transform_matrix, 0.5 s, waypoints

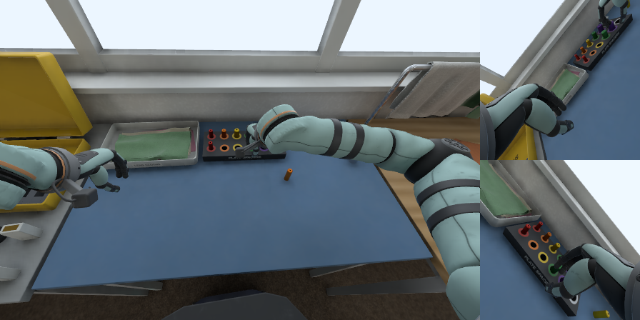R 547 -108 93, 6 1 -100, 100 8 6, 29, tips 13 19 105, 18 60 106, 3 60 106. L 441 207 148, 0 0 -100, -98 18 0, 20, tips 13 -23 105, 18 -55 105, 3 -56 105. Base. Head -8 38. Camera 209 -11 491, 60 -11 -79, -14 -99 4
right matrix: -0.077 0.995 0.058 0.547 0.997 0.076 0.008 -0.108 0.003 0.059 -0.998 0.093; gripper: 0.029; thumb: 0.013 0.019 0.105; index: 0.018 0.060 0.106; middle: 0.003 0.060 0.106
left matrix: -0.175 -0.985 0.000 0.441 -0.985 0.175 -0.005 0.207 0.005 -0.001 -1.000 0.148; gripper: 0.020; thumb: 0.013 -0.023 0.105; index: 0.018 -0.055 0.105; middle: 0.003 -0.056 0.105
base: 0.000 0.000 0.000
head: -0.141 0.663

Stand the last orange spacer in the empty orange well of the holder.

right matrix: -0.130 0.990 0.050 0.490 0.992 0.130 0.006 -0.210 0.000 0.050 -0.999 0.083; thumb: 0.013 0.018 0.105
left matrix: -0.175 -0.985 0.000 0.441 -0.985 0.175 -0.002 0.206 0.002 0.000 -1.000 0.148; thumb: 0.013 -0.022 0.104; middle: 0.004 -0.056 0.105
head: -0.143 0.664
